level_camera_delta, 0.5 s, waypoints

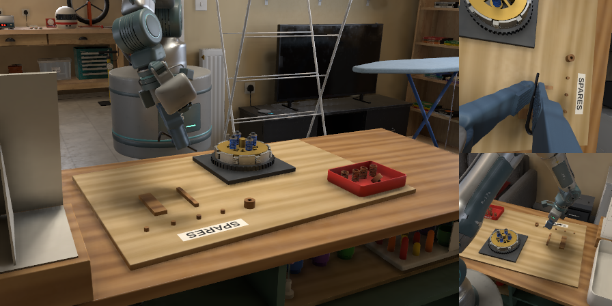R -100 296 955, 34 94 2, 31 -10 -94, 4. Base. Camera 431, 0 32 95, 100 -1 0

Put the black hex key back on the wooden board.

R485588476518471441496
